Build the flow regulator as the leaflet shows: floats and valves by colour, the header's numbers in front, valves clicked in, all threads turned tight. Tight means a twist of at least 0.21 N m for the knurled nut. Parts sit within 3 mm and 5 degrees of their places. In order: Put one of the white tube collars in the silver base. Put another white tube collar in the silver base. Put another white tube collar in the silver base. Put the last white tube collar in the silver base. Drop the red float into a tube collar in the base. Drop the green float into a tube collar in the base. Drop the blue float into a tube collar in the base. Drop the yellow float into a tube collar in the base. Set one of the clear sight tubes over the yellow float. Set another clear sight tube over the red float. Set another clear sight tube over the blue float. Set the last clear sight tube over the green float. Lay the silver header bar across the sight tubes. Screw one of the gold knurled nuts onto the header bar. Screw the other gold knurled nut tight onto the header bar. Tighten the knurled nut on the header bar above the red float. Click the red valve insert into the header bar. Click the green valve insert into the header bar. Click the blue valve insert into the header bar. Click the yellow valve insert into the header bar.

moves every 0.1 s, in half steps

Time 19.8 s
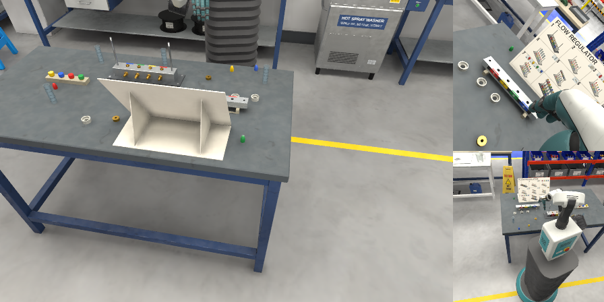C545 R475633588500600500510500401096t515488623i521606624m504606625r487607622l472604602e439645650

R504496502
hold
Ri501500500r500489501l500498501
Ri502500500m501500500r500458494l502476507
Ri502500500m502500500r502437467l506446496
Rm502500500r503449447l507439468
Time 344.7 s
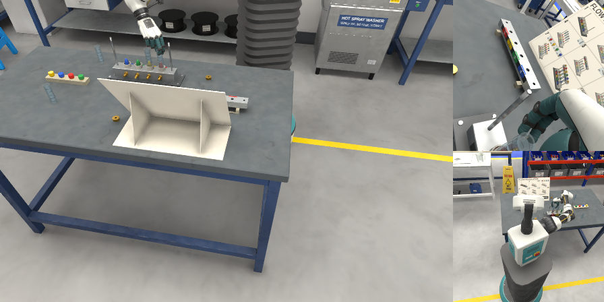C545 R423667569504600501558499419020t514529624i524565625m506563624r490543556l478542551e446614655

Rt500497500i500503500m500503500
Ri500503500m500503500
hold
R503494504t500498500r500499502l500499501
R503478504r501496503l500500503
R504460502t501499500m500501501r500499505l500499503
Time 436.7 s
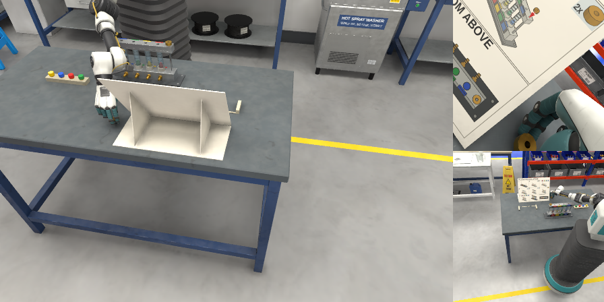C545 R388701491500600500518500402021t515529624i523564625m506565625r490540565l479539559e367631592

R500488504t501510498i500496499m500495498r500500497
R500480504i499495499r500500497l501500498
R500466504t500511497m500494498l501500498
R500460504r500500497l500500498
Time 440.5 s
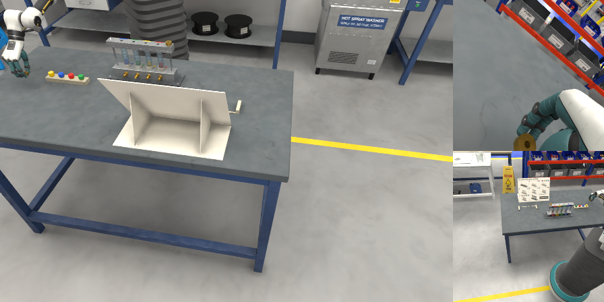C545 R270688556500600499484499401019t515530624i524563626m506565626r490543556l478542551e304621651

B491507476
hold
hold
R506498497 B500500500
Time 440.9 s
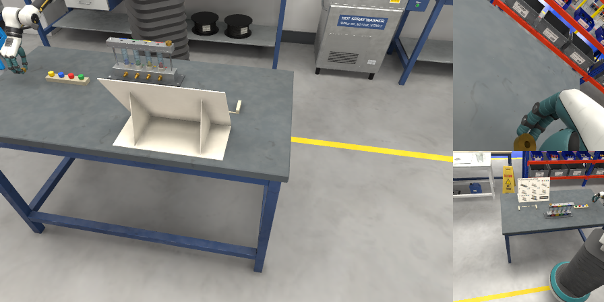C545 R266688561500600500481500402019t515530624i524563626m506565626r490543556l478542551e301621657

R523488496500492500500
R545474497500484500500
R568462489499472502500
R580458482500466500500
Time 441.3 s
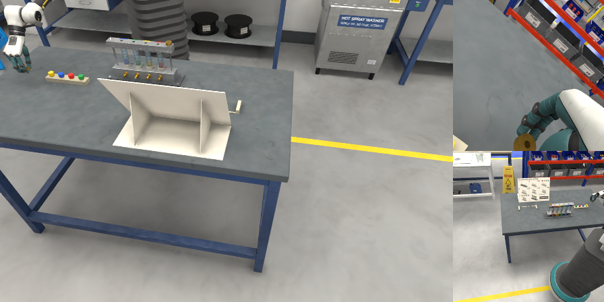C545 R275684558500600500494500400019t515530624i524563626m506565626r490543556l478542551e299620659

R581454476500460500500
R579454477500458500500
R573456483500458500500t502516495i498492497m500490496
R571456491501458498500
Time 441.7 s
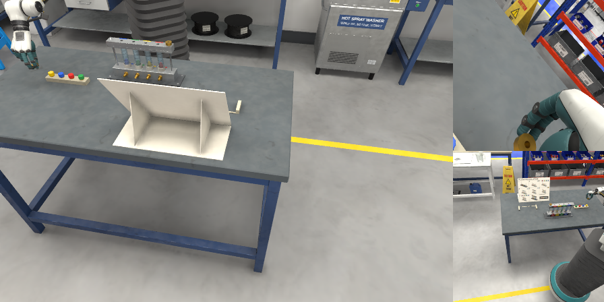C545 R290676554500600500522500402019t515530624i524563625m507565625r490543556l478542551e302619656

R569456499501458498500
R571458504500460500500
R568460510500460500500
R568462514500458500500t501514496i498493498m499492497
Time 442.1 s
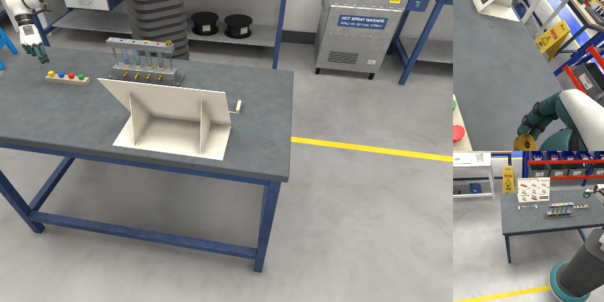C545 R303669554500600500548500412019t516530624i524563625m507565625r490543556l478542551e303618654

R568464517499458497500t500512496i499494498
R569466520501458498500t501514496i499493498
R565468522500460500500t501516495i499492498m500491496
R567468523500460500500t501517495
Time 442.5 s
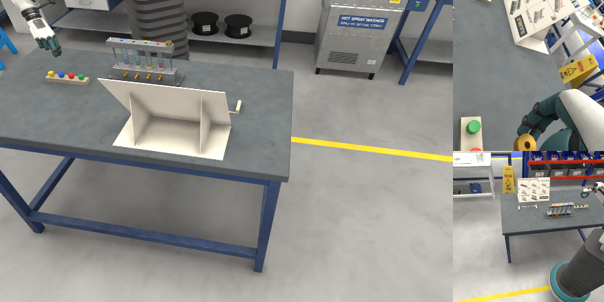C545 R316663557500600500571500430019t515530624i524563625m506565625r490543556l478542551e304617652

R567470523500460500500t501514496i499494498m500492497
R569470524501458498500t501515496i499493498
R570470527501458498500t501516495m500491497
R571470528500460500500t501517495
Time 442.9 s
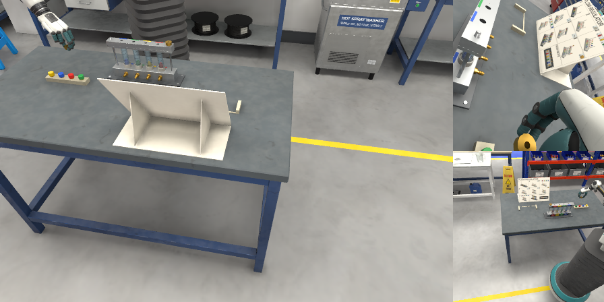C545 R328659561500600500586500449019t515530624i524563625m506565625r490543556l478542551e307618650

R572470530500460500500
R572472530500458500500
R576470532501458498500
R579472532502460501500
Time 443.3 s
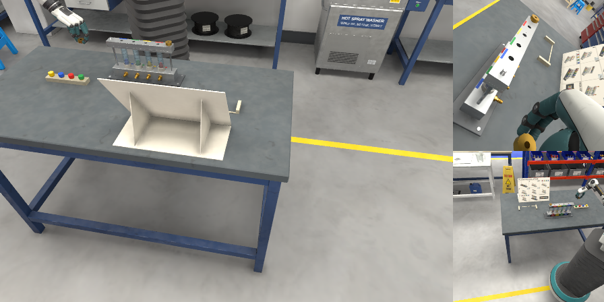C545 R344653567500600500598500479019t515530624i524563625m507565625r490543556l478542551e313620647

R581470535502460501500
R587470536500458500500
R590470540500460500500
R590472540500462500500
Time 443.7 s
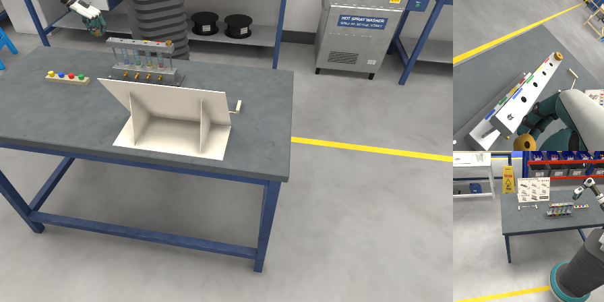C545 R359649573500600500600500503019t515530624i524563625m507565625r490543556l478542551e323624644

R575476534500470500500
R555484525501480498500
R526492514
hold
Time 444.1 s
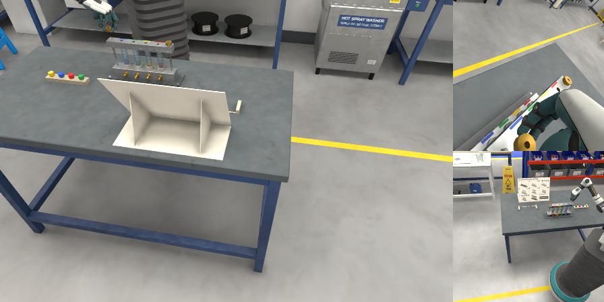C545 R370646577500600500598500518019t515530624i524563625m507565625r490543556l478542551e331626642

R500496504
R500496504500500500500
hold
R502498505
R500504509
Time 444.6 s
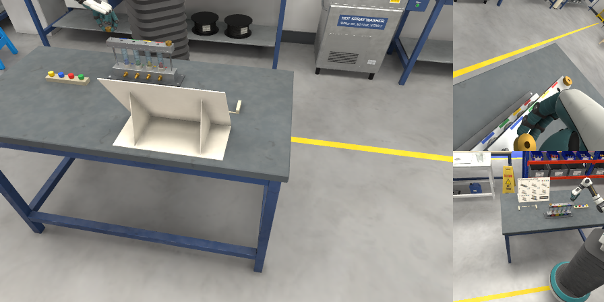C545 R370646578500600500598500518019t515530624i524563625m507565625r490543556l478542551e331626642

R496510511
R495512509
R497516505
R500522504
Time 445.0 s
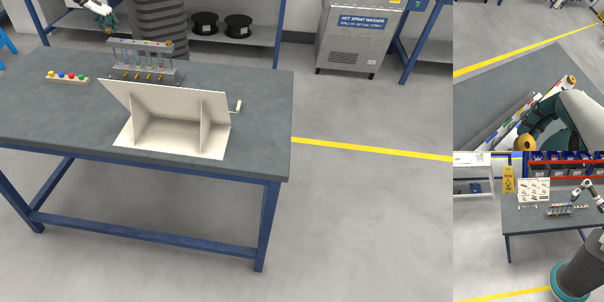C545 R369649579500600500598500518019t515530624i524563625m507565625r490543556l478542551e329627643

R503524504
R503520504
R501514503
R500510504
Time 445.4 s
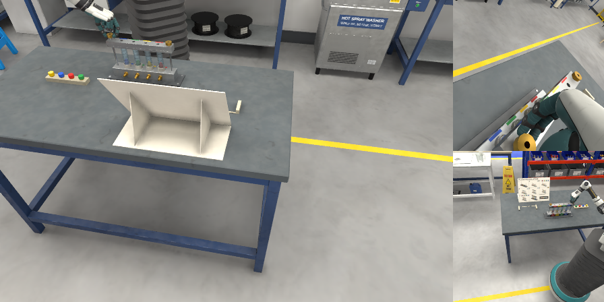C545 R370653579500600500598500518019t515530624i524563625m507565625r490543556l478542551e330629645

R500506504
R501502503
hold
R503500504
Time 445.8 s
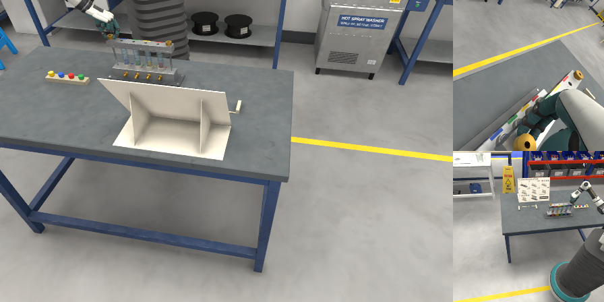C545 R369655579500600500598500518019t515530624i524563625m507565625r490543556l478542551e330629645

hold
hold
R501500503500516500500
R503500504500536500500
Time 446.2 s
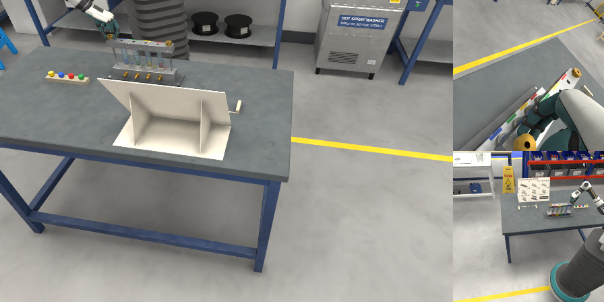C545 R369655579500600500599500515019t515530624i524563625m507565625r490543556l478542551e329630645

R503500504500568500500
R503500504500592500500
R503500504500608500500
R503500504500612500500
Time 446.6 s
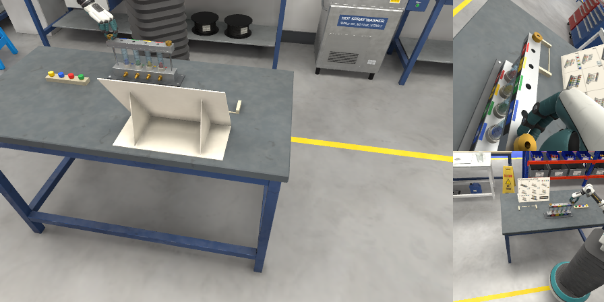C545 R370655579500600500588500453019t515530624i524562625m507565625r490543556l478542551e317633655

R503500504500604500500
R504500502500588500500t502516495i498493498m499490496
R515500497500560500500t501508498i499497499m500495498
R534500487500530500500t501500500i500501500m500501500
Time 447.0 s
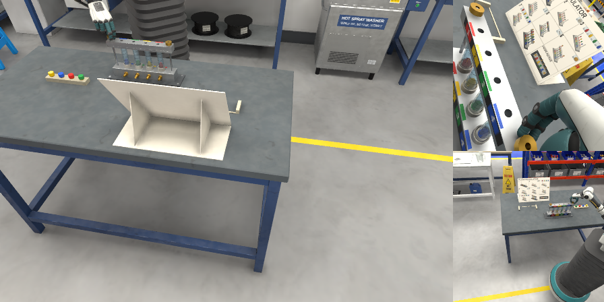C545 R370655579500600500555500416019t514529624i524562625m507564625r490543556l478542551e321642661

R545498477500510500500t501499500i501503500m500503500
R543498467t502500500i501507501m500507501
R525498459t500501498i500510500m500508500r500498502l500499502
R503498454r500497504l500499503
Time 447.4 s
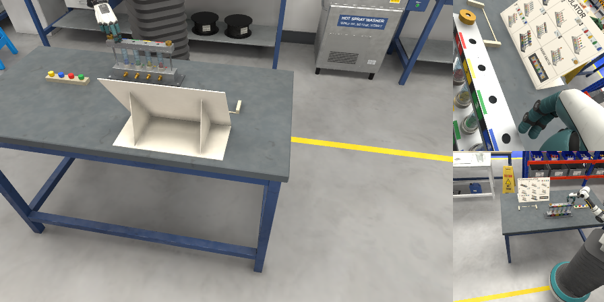C545 R377655574501600501551500414033t518520625i524568625m507570625r490543556l478542551e336645658

R478498461m500503500r500498507l501498506
R454498475t494501499l500499504
R446498503t493498500r500499503l500500503
R455498532t494495501r500500502l500500502
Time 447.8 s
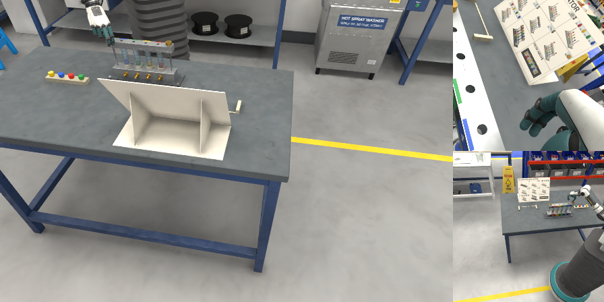C545 R370656569500600501551501414034t514524623i524573625m507573625r490540563l478540557e331641655

R485496549r500500502
R515494547t501499501r500500502
R537496532r500500502l501500501
R544496515t503501500
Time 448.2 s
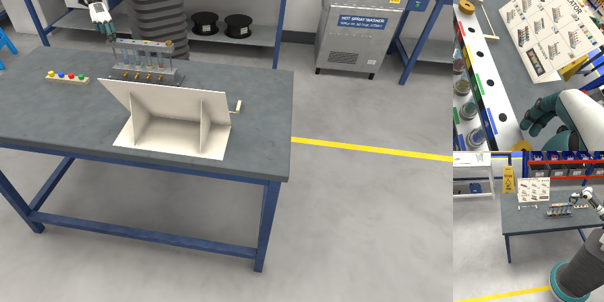C545 R371655576500600500551500414039t512519624i524573625m507573625r490540565l478540558e326643660

R541498495t504503500
R533498477t505505500l500499501
R517498464t503507499
R501496457t500509499
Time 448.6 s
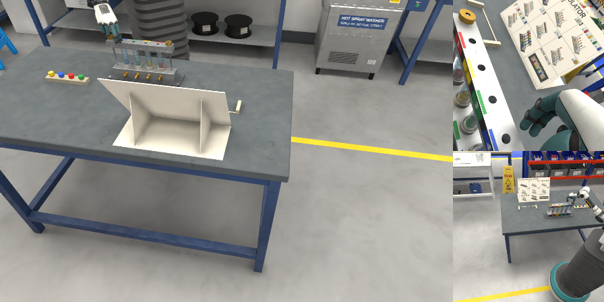C545 R377655573501600501551500414039t520518625i524573625m507573625r490540566l479539559e336645658

R477496462t498508499
R455496473t495506499
R448498499t494501500
R456498531t493497501
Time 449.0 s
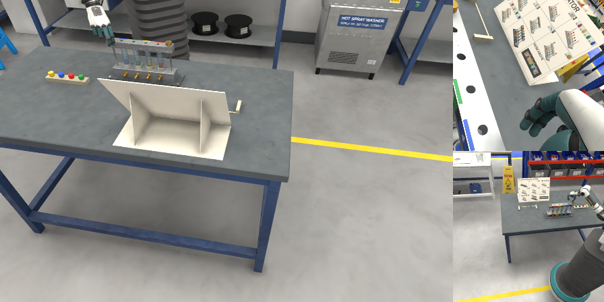C545 R370655569500600500551500414030t515528623i524573625m507573625r490540566l478539560e331641655

R483496548t497495501
R514494546t499495501
R536496531t501495500
R546496516t503497500
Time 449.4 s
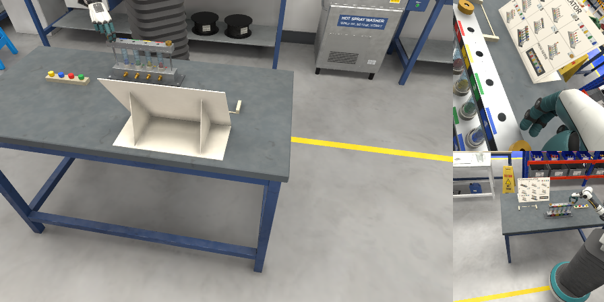C545 R372655576500600500551500414040t510518624i524573625m507573625r490540566l478539560e326643660

R543498496t506501500
R535496478t506505500
R517496464t504507500
R501496457t501509499
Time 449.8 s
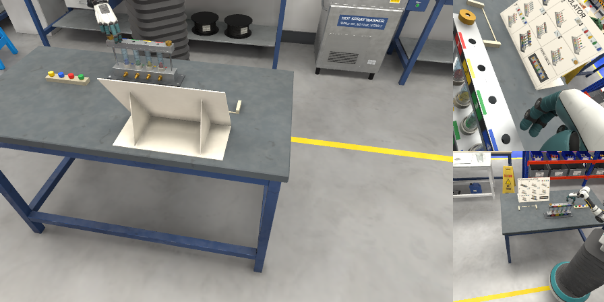C545 R377655574500600501551500414042t518516625i524573625m507573625r490540566l478539560e336645658

R477498462t499509499
R455498473t496507499
R448498499t494502500
R456498531t493497500
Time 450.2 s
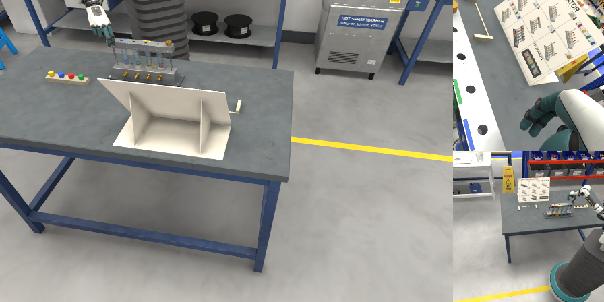C545 R371655568500600501551501414030t518528623i524573625m507573625r490540566l478539560e331641655

R484496546t495495501
R513496548t498493501
R536494534t500495501
R545496518
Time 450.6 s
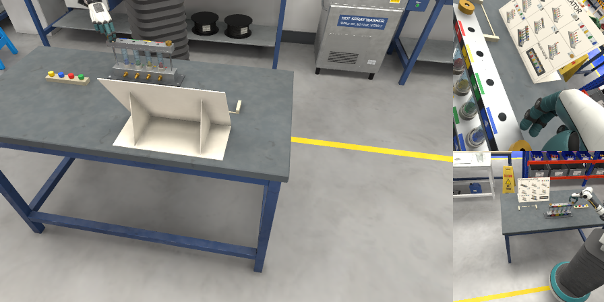C545 R372655577500600500551500414040t510518624i524573625m507573625r490540566l478539560e326643660

R543496496t505500500
R535498478t506504500
R518498462t505507499
R502498455t502509499
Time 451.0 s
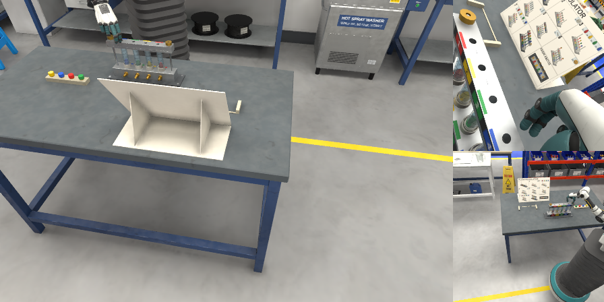C545 R377655573501600501551500414041t519517625i524573625m507573625r490540566l478539560e336645658

R478496461t499509499
R455496473t495507499
R448496499t493502500
R455498528t493498500
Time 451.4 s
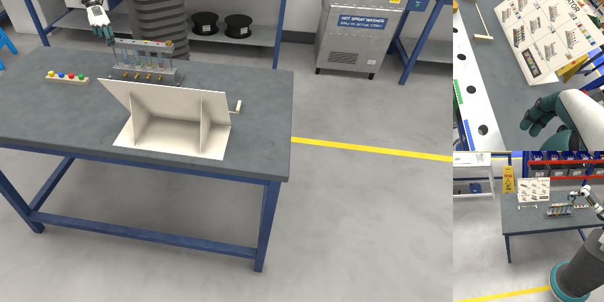C545 R370655569500600501551500414030t515528623i524573625m507573625r490540566l478539560e331641655

R484496546t496496501
R514496546t498495501
R536496534t501496501
R545496518t504497500
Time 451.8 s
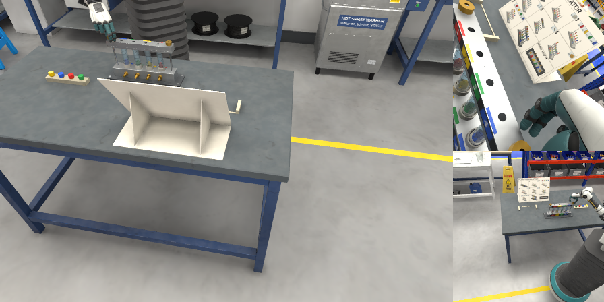C545 R372655577500600500551500414039t509519624i524573625m507573625r490540566l478539560e326643660

R543496496t507500500
R536496476t507504500
R518498462t505507500
R502498455t502508499
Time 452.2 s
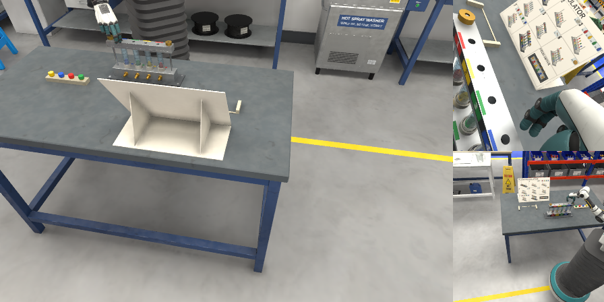C545 R377655572500600501551500414038t520519625i524573625m507573625r490540566l478539560e336645658

R477498462t499505499
R454496475t495504499
R447496501t494500500
R453496531t495498501
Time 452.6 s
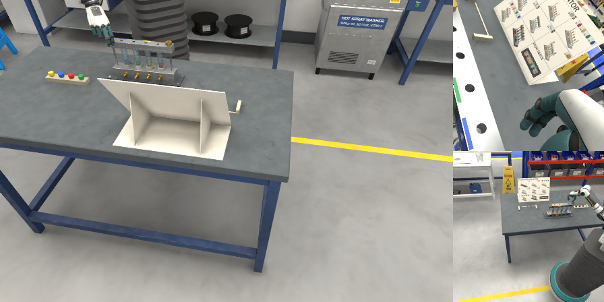C545 R369655569500600501551500414033t516525624i524573625m507573625r490540566l478539560e331641655

R479496555t498497501
R508496561t500497500
R522496546
R517496523
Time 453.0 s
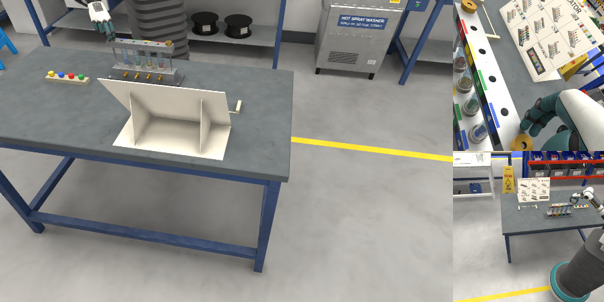C545 R370655579500600500551500414036t515522624i524573625m507573625r490540566l478539560e322642661

hold
hold
hold
R501496503
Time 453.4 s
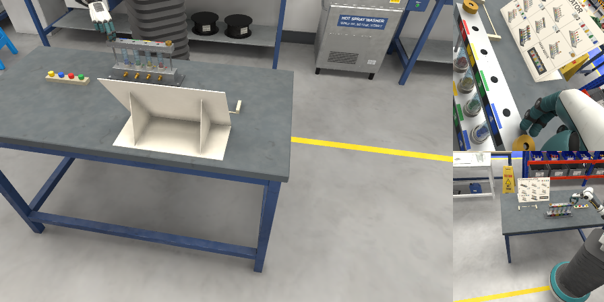C545 R370655578500600500551500414036t515521624i524573625m507573625r490540566l478539560e322642661

hold
R514496499500496500500
R535498490500488500500
R545498481500482500500
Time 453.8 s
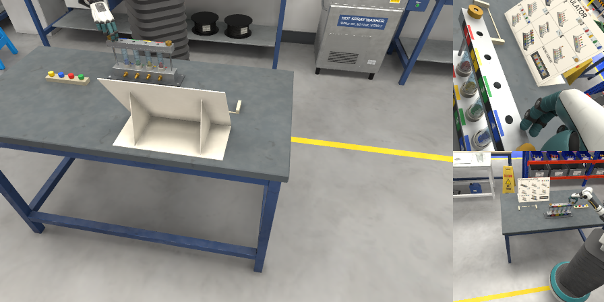C545 R374655577500600501555500417039t515518624i524573625m507573625r490540566l478539560e326643660

R542498477499480502500
R528496470497480501500t500505500
R511496463498480499500t498508500
R486496463500480500500t497508500
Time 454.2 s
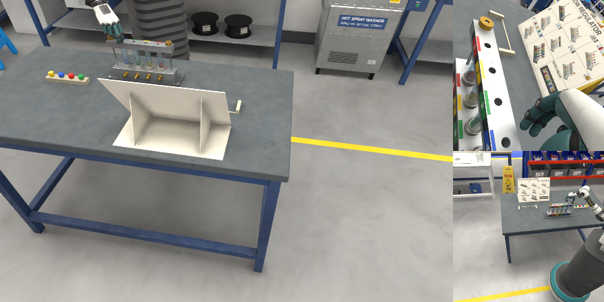C545 R379655572501600500566500425036t520521625i524573625m507573625r490540566l478539560e335643655

R464498469499480502500t494506499
R454500493499480502500t493502500
R458496523498480499500t496499500
R479494543498480499500t500497500
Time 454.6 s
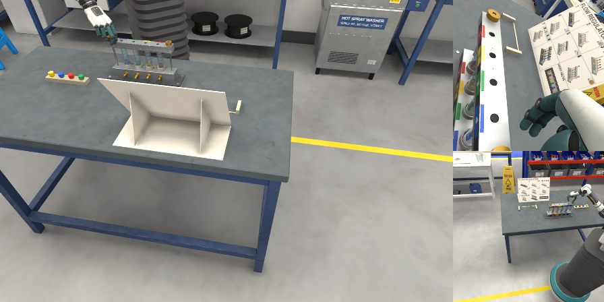C545 R370656571500600500576500435033t513525624i524573625m507573625r490540566l478539560e326638654

R504494550500480500500t502497500
R524496543500480500500t502497500
R536498534500480500500t504498500
R541498518501480498500t506502500
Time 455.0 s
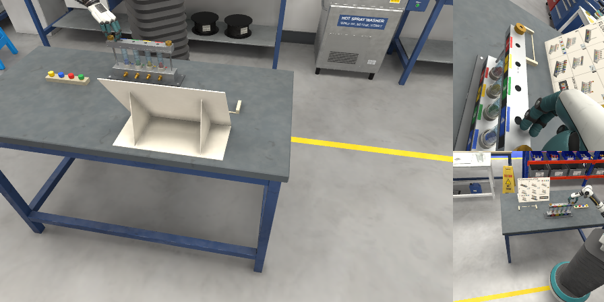C545 R374656578499600499584500445043t512515624i524573625m507573625r490540566l478539560e322638656

R544498503501480498500t507506500
R538496484501480498500t505509500
R529498468500480500500t501511499
R508498461500482500500t498510499
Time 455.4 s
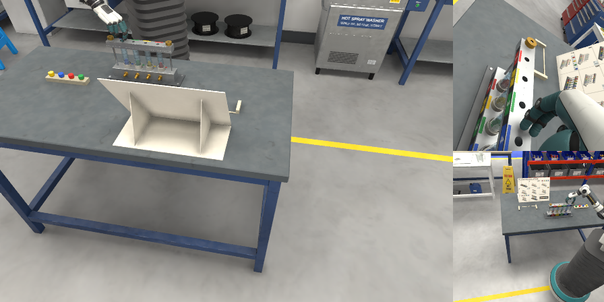C545 R380655575500600500590500457035t521523624i524573625m507573625r490540566l478539560e331639653

R484498459500480500500t495507499
R465496476500480500500t496501500
R455496503500480500500t497497500
R465496531499480502500t498496500
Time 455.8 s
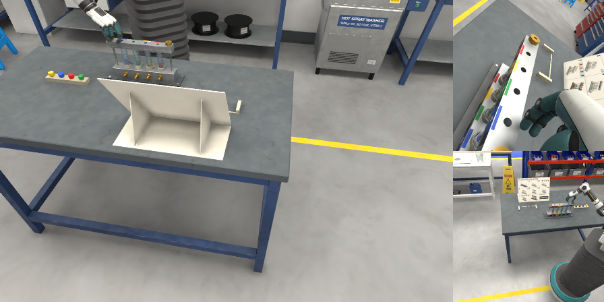C545 R375656571500600500595500468032t516525624i524573625m507573625r490540566l478539560e330634648

R483496548499480502500t499496500
R507496549500480500500
R521496546501480498500t503499501
R536496538501480498500t506501501
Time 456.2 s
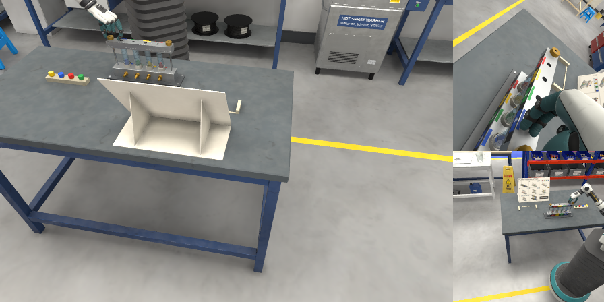C545 R373656580500600500599500483043t510515625i524573625m507573625r490540566l478539560e324634651

R549496531501482498500t507505500
R551496507500482500500t504508499
R542498477500480500500t501507499
R520498456500480500500t499502500
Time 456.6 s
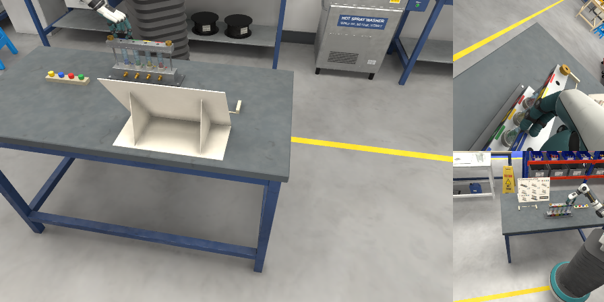C545 R382656580500600500600500497035t517522624i524573625m507573625r490540566l478539560e334636649

R495498451500480500500t498500500
R469496465500480500500
R451496485500480500500t499499500
R446494511499480502500
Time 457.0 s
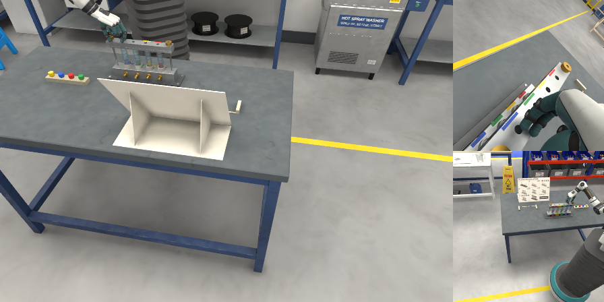C545 R375656573500600500599500510036t515522624i524573625m507573625r490540566l478539560e339630642

R451494535499482502500
R467496539500486500500
R485498524500492500500
hold
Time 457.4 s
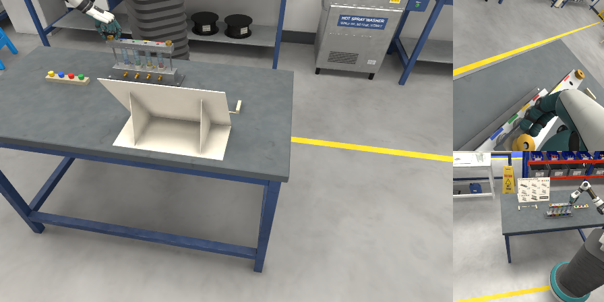C545 R370656579500600500598500518036t515522624i524573625m507573625r490540566l478539560e330630645

R504496502
hold
Rt500504500i500496500m500495500
hold
